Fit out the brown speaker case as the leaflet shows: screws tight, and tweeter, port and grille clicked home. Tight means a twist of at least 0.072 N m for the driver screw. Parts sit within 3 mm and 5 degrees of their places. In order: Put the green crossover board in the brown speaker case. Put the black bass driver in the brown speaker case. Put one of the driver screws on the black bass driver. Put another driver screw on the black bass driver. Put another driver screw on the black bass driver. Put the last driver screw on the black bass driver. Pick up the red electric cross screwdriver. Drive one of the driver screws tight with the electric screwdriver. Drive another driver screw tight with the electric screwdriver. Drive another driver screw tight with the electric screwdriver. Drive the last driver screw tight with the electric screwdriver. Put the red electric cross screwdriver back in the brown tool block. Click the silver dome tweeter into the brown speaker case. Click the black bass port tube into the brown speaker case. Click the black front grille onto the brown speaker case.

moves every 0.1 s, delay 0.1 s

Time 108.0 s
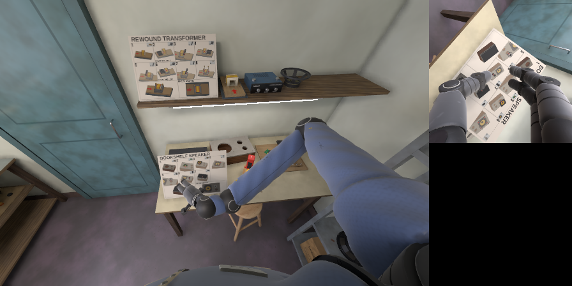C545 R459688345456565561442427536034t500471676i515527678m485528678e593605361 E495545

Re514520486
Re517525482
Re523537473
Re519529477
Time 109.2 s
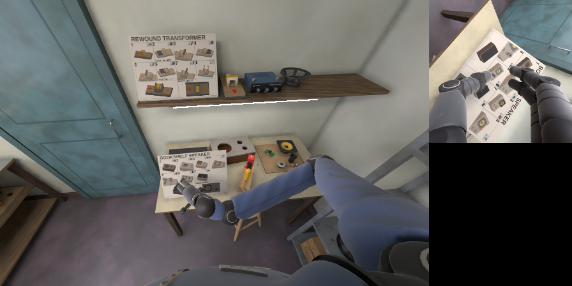C545 R458688345456565561442427536035t500471676i515527678m485528678e607636337 E495545

Re509523475
Re508523473
Re508522473
R499499499e507522472
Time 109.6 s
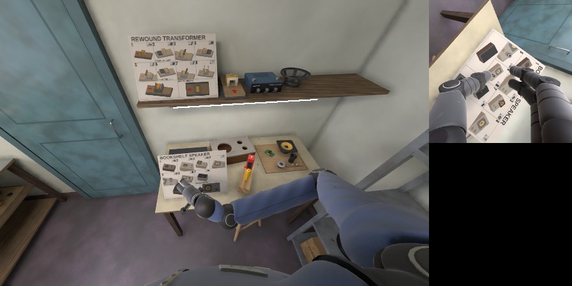C545 R458688345456565561442427536035t500471676i515527678m485528678e609646327 E495545

Re506523471
Re504522471
Re504525467
R499499498e503523468
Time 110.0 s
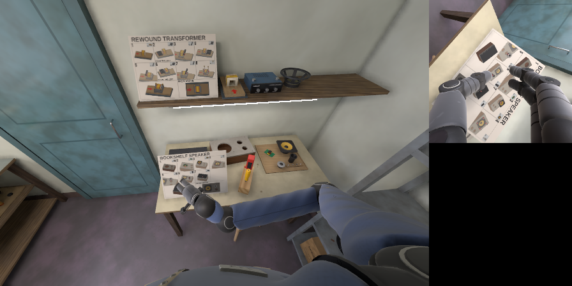C545 R458688345456565561442427536035t500471676i515527678m485528678e610656315 E495545

R499498499501501501500e501521469
Re500520469
Re499519468
R498499498e498520468
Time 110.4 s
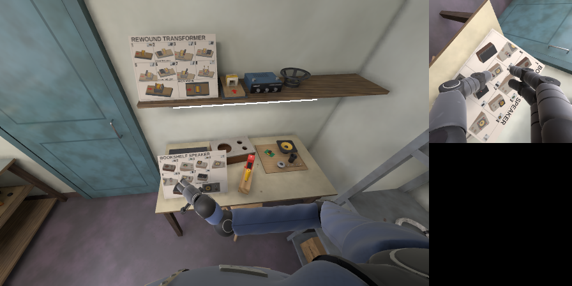C545 R458688345456565561442427536035t500471676i515527678m485528678e610665302 E495545

Re497519467
Re496518467
R499499500e494521458
R499499498e493519461
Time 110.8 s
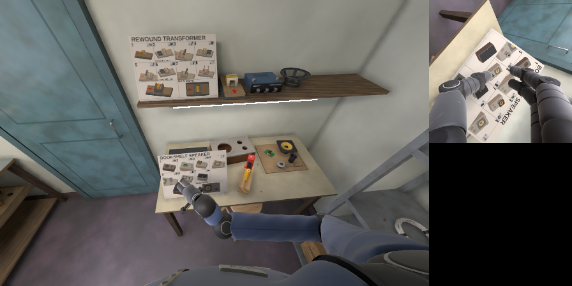C545 R458688345455565561442427536035t500471676i515527678m485528678e607673289 E495545

R499498499e491517465
Re490516465
Re489515464
R499499499e488515463
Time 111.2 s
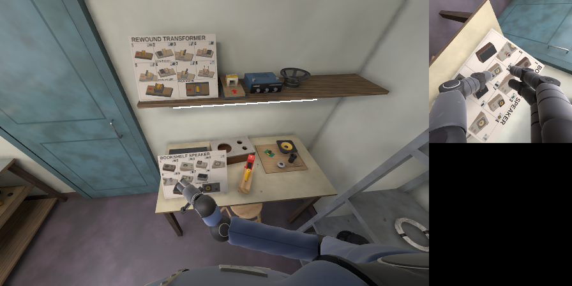C545 R458688346456565561442427536035t500471676i515527678m485528678e603681273 E495545

Re486514464
Re484513464
Re482512463
R499499499e481511463
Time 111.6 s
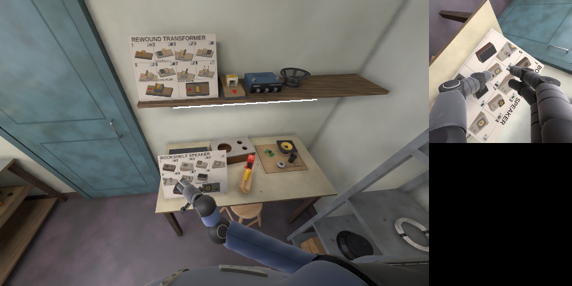C545 R458688346455565561442427536035t500471676i515527678m485528678e596687258 E495545

Re480509463
R499498500e478508463
Re476507463
Re475507463
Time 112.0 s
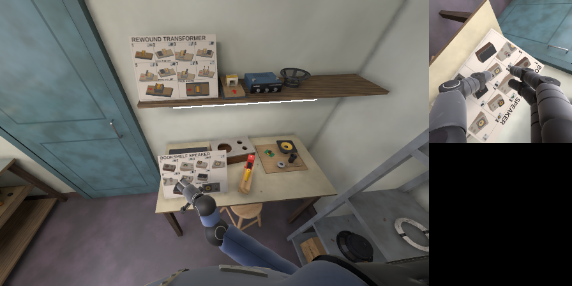C545 R458688346455565561442427536035t500471676i515527678m485528678e586692242 E495545

Re479505470
hold
hold
hold
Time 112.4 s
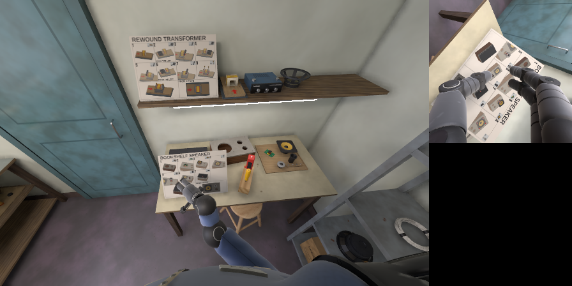C545 R459688346456565561442427536035t500471676i515527678m485528678e578694231 E495545

hold
hold
R505492503
R512484508501501500500
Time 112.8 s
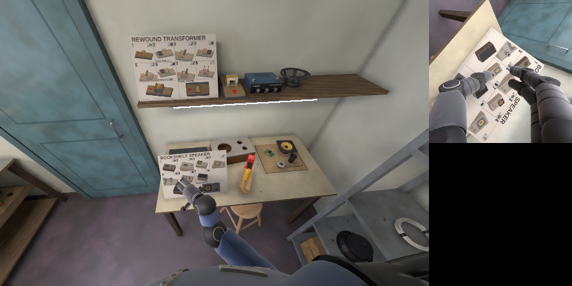C545 R459688346456565562442427536035t500471676i515527678m485528678e578694231 E495545

R522479516505502500500
R531479522509503500500
R535480524513503501500e535492497
R536481524516504502500e539489492
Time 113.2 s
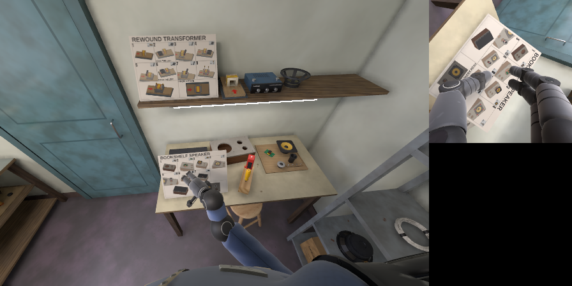C545 R468680353458561567443424533035t500471676i515527678m485528678e584692234 E495545

R537483525517505502500e536489492
R539484527517506500500e531490494
R540485527515507498500
R542486528515508496500
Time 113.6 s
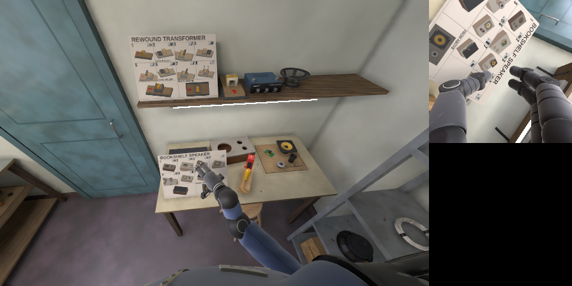C545 R485672365461543582446418518035t500471676i515527678m485528678e598688231 E495545

R543488528514508495500
R544489527512508494500
R545491526510509493500
R546495526508510492500
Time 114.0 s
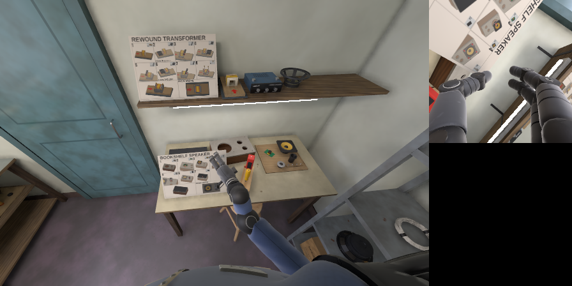C545 R504667378473528592441419508035t500471676i515527678m485528678e606685231 E495545

R546499525505510491500e507497505
R546502524502510491500
R546506524499509490500
R546509525496509490500
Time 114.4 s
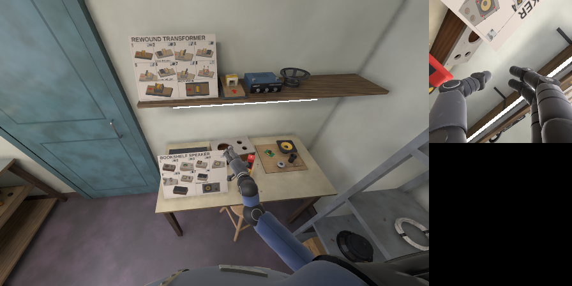C545 R525666390489524596433427510035t500471676i515527678m485528678e610684233 E495545

R544510526494509491500
R543511527493509492500
R542511529492508492500e508495526
R541511530491507493500e512493529
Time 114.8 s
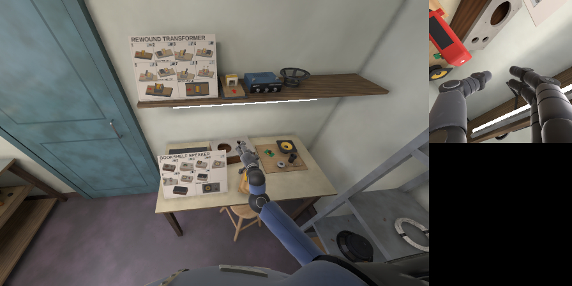C545 R546671401504531595426437524035t500471676i515527678m485528678e611683239 E495545

R541510532490506494500e511492530
R540510532489505495500
R540509534487505496500
R538509534485505497500e495498530
